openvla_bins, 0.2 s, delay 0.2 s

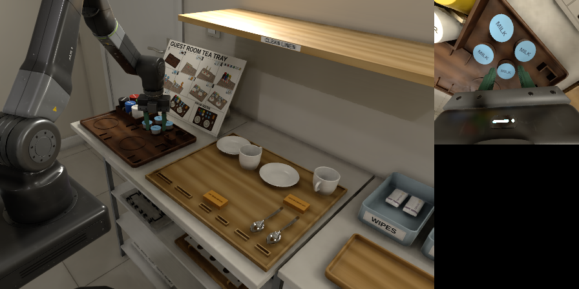R -226 -66 1166, -4 85 52, 100 4 2, 49. Base. Camera 1459, 4 -85 -52

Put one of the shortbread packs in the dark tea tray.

147 140 101 128 112 119 107 128 128 128
